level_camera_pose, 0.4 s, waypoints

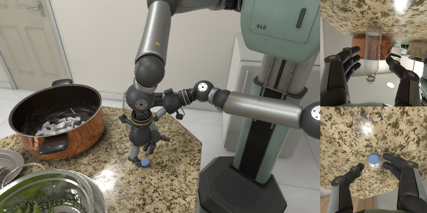R -62 565 493, -1 100 0, 58 1 81, 45, tips 0 -32 145, 23 31 147, 0 31 146, -23 101 131. L -73 514 666, -94 34 -5, 6 0 -100, 62, tips 0 40 145, 23 -40 146, 0 -40 146, -23 -40 146. Camera 610, -1 59 80, 100 2 0
R485641373499600500558501581045t500500500i500500500m500500500r500500500 L482628416406534495506500400062t500500500i500500500m500500500r500500500

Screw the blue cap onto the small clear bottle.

R485647373499600500558501582039t500503500i500497500m500498499r500502498 L473631417406534495505500400060i500502500m500502500r500502500
